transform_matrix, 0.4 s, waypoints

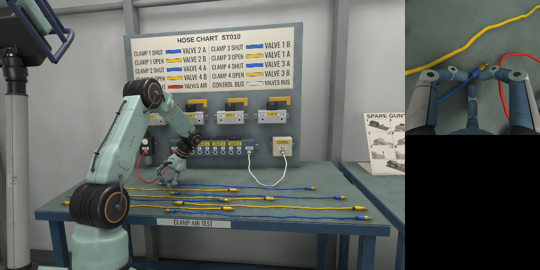R 457 -34 6, -5 50 -87, 81 52 26, 21, tips 0 -17 132, 18 11 132, -15 9 133. Base. Camera -706 -402 463, 97 16 -19, 15 -99 -4
matrix: -0.582 0.812 -0.048 0.457 0.691 0.525 0.498 -0.034 0.429 0.256 -0.866 0.006; gripper: 0.021; thumb: 0.000 -0.017 0.132; index: 0.018 0.011 0.132; middle: -0.015 0.009 0.133
base: 0.000 0.000 0.000

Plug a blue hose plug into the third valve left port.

matrix: -0.582 0.812 -0.049 0.457 0.691 0.525 0.496 -0.034 0.429 0.255 -0.867 -0.002; gripper: 0.001; thumb: 0.000 -0.012 0.132; index: 0.014 0.007 0.133; middle: -0.010 0.006 0.133
